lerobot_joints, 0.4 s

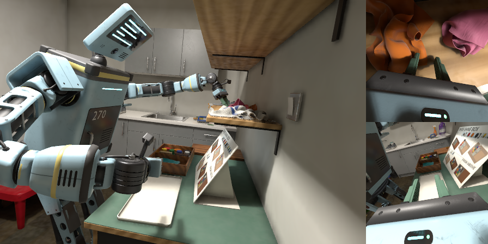R joints 50 65 -47 98 -30 68 -94, 407 -229 1021, -9 98 -17, 100 9 1, 39. L joints 114 52 -79 59 -86 71 -19, 670 447 1190, 57 -22 -79, -42 -91 -5, 38. Torso joints 484. Base. Camera 613 -847 1259, -17 97 -15, 98 18 9
{"right_j1.pos": 49.8, "right_j2.pos": 64.5, "right_j3.pos": -47.4, "right_j4.pos": 98.1, "right_j5.pos": -30.1, "right_j6.pos": 67.9, "right_j7.pos": -93.9, "right_grip.pos": 35, "left_j1.pos": 113.8, "left_j2.pos": 52.1, "left_j3.pos": -79.4, "left_j4.pos": 59.1, "left_j5.pos": -85.6, "left_j6.pos": 70.8, "left_j7.pos": -18.9, "left_grip.pos": 35, "t1.pos": 484.2, "forward.pos": 0.0, "left.pos": 0.0, "turn_left.pos": 0.0}

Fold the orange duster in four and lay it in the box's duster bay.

{"right_j1.pos": 49.8, "right_j2.pos": 64.5, "right_j3.pos": -47.4, "right_j4.pos": 98.1, "right_j5.pos": -30.1, "right_j6.pos": 67.9, "right_j7.pos": -93.8, "right_grip.pos": 35, "left_j1.pos": 113.3, "left_j2.pos": 52.0, "left_j3.pos": -79.3, "left_j4.pos": 58.3, "left_j5.pos": -85.4, "left_j6.pos": 70.4, "left_j7.pos": -19.9, "left_grip.pos": 35, "t1.pos": 484.0, "forward.pos": 0.1, "left.pos": -0.2, "turn_left.pos": 0.0}
